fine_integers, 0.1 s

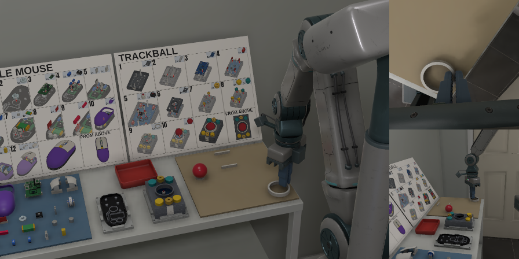R 428 -155 846, 0 0 -100, 27 -96 0, 5. Camera -543 784 1857, 70 -47 -54, -57 -82 -2
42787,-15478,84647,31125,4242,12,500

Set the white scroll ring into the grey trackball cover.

43475,-13993,86939,31040,4227,23,33
